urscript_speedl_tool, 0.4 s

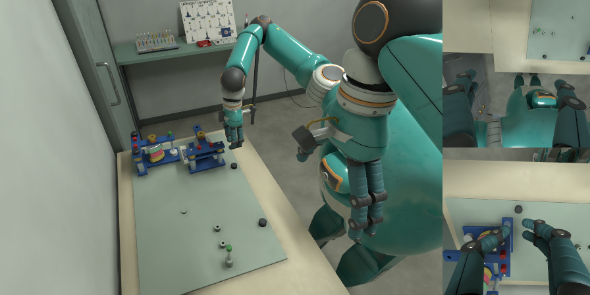R 23 575 681, -1 100 0, 39 1 -92, 19, tips 0 -19 145, 12 18 147, -12 18 146. L 155 301 248, 0 100 0, -30 0 95, 126, tips 0 75 145, 12 -74 147, -12 -74 147. Base. Camera 707, -2 66 75, 100 2 0

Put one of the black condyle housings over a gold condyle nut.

speedl(in_tool([0.019, 0.008, 0.162, 0.00, 0.00, 0.20]), a=5) # right
rq_move(215) # right
set_thumb([0.000, 0.000, 0.000]) # right
set_index([0.000, 0.000, 0.000]) # right
set_middle([0.000, 0.000, 0.000]) # right
speedl(in_tool([0.000, 0.000, 0.000, 0.00, 0.00, 0.00]), a=5) # left
rq_move(0) # left
set_thumb([0.000, 0.000, 0.000]) # left
set_index([0.000, 0.000, 0.000]) # left
set_middle([0.000, 0.000, 0.000]) # left
set_base([0.000, 0.000, 0.000])
